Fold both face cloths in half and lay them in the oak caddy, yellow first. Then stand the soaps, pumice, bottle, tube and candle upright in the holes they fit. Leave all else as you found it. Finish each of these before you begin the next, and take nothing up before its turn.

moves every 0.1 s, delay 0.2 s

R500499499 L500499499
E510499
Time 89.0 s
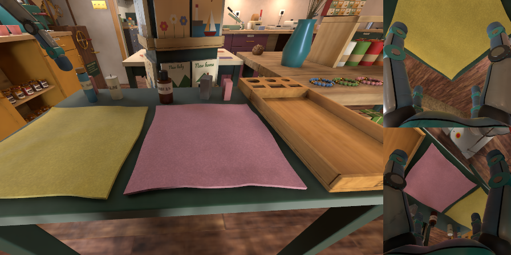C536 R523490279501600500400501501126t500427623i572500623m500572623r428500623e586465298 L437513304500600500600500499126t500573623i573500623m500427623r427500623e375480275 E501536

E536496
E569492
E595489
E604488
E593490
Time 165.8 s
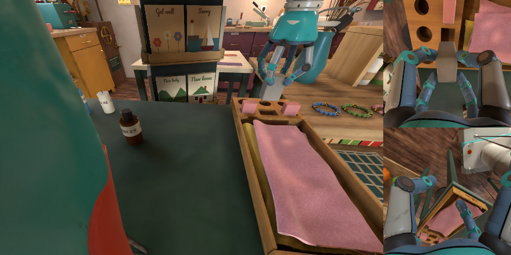C538 R584522240500600500404499529044t500471623i596500609m500528623r405500610e616456176 L551534338500600500567500426037t500525623i526500623m500474622r475500622e479482350 E552538

hold
L499498500
Li481501492m501517493r517501493
Li481501492m501517493r517501493
Li481501492m501517493r517501493
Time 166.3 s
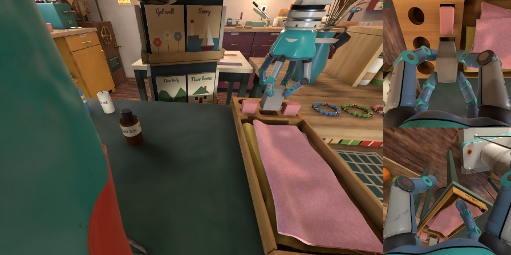C538 R584522240500600500404499529044t500471623i596500609m500528623r405500610e616456176 L552540338500600500565500424037t500525623i526500623m500474622r475500622e481484349 E552538

L500499499i481501492m501517493r517501493
L500501499501500499500i481501492m501517493r517501493
L500502498t500486494i481501492m502517493r517501493
L499502499500501498500i481501492m502517493r517501493
L500502499i481501492m502517493r517501493
L500503499i481501492m502517493r517501493
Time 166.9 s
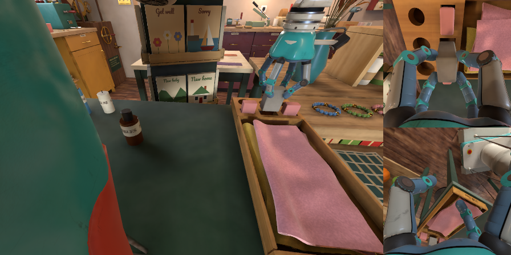C538 R584522240500600500404499529044t500471623i596500609m500528623r405500610e616456176 L552541338501600501565500424037t500525623i526500623m500474622r475500622e480485349 E552538

L499504499i481502492m502517493r517502493
L499504499i481502492m502517493r517502493
L499504500i481502492m502517493r517502494
L499504500i481502492m502517493r517502494
L499504499i481502492m502517493r517502493
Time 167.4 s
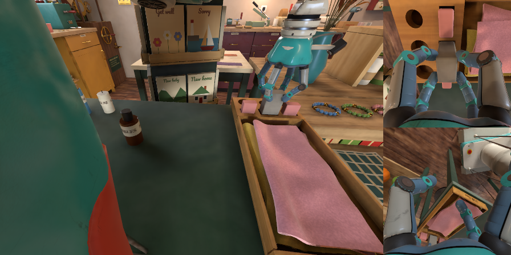C538 R584522240500600500404499529044t500471623i596500609m500528623r405500610e616456176 L552543337503600500564499423037t500525623i526500623m500474622r475500622e480486349 E552538

L500504499i481502492m502517493r517502493
L500504500i481502492m502517493r517502493
L499504500i481502492m502517493r517502493
L499504499i481502492m502517493r517502493
L499504499i481502492m502517493r517502493
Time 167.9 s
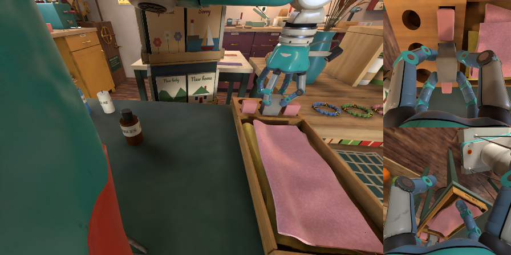C538 R584522240500600500404499529044t500471623i596500609m500528623r405500610e616456176 L552547337502600500564499423037t500525623i526500623m500474622r475500622e480488349 E552538

L499504500i481502492m502517493r517502493
L499504500i481502492m502517493r517502493
L499503499i481502492m502517493r517502493
L499498499i480502492m502517493r516502493
Li480502492m502518493r516502493
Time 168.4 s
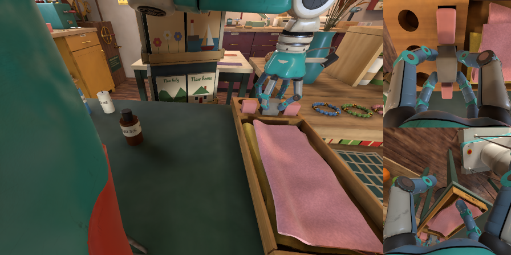C538 R584522240500600500404499529044t500471623i596500609m500528623r405500610e616456176 L552550338503600500564499423037t500525623i526500623m500474622r475500622e480489348 E552538

Li481502492m502517493r516502493
Li480502492m503517493r516502493
Li480502492m503517493r516502493
Li480502492m503517493r516502493
Lt500488495i483502493m502515494r514502494
L500499500t500495498i493501498m501506498r506501498
L500500500t500501500i501500500m500499500r499500500
L499499499t500502500i502500500m500498500r498500500
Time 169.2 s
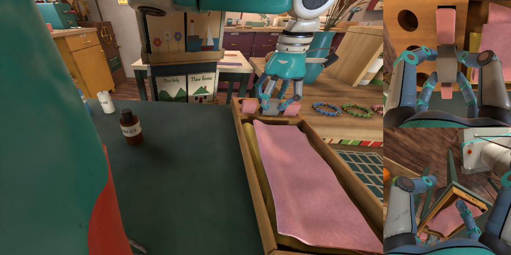C538 R584522240500600500404499529044t500471623i596500609m500528623r405500610e616456176 L552550337502600500564499423037t500525623i526500623m500474622r475500622e480489348 E552538

L499498499t500503500i503500500m500497500r497500500
L499495500t500504500i503500500m500497500r496500500
L499493499t500511500i510500500m500490500r490500500
L500494499r490500500
Lt500506500i506500500m500494501r494500501
